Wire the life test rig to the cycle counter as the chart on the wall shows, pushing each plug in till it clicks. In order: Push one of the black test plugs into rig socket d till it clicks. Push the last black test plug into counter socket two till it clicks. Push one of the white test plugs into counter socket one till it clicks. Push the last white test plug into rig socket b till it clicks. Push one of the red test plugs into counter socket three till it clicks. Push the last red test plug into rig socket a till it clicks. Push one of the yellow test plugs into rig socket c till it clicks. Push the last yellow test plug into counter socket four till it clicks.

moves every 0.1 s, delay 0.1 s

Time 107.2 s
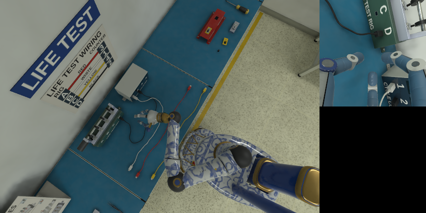C577 R469770292414550504478455586035t500474647i522513646m477513647e525733209

R497502443499471498500e501449506
R496500443499471499500e503452507
R497500444499471498500e504461508
R496500443499470498500e505463509
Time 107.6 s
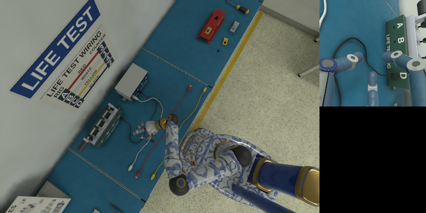C577 R468771268419551471446455571036t500474647i523513646m477513647e526716209

R497500444499471498500e506465510
R496501444499471499500e506473507
R494504446499472499500e503483508
R493508452500474499500e500496504
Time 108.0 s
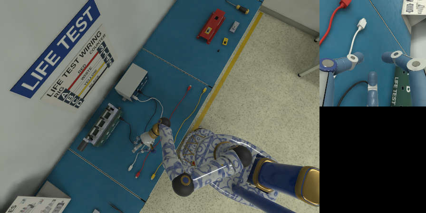C577 R468772244438552442422456544036t500474647i523513646m477513647e528703212

R491511466500480499500
R492514479500486499500
R495510491
hold
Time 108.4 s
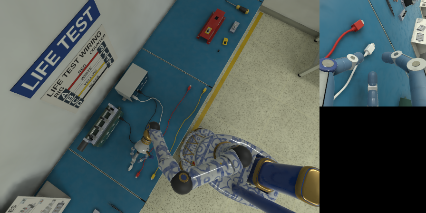C577 R465777231455553428412457523036t500474647i523513646m477513647e527704214

hold
R500499500
R499500499500499500500
R496502495
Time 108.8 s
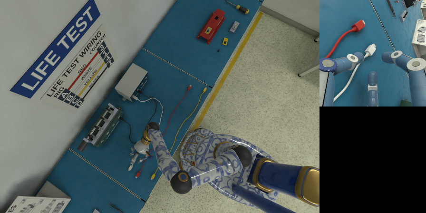C577 R465777231455553428412457523036t500474647i523513646m477513647e527705214

R493505491500499500500
R490507485500499500500
R489509483500498500500e500509493
R490509484
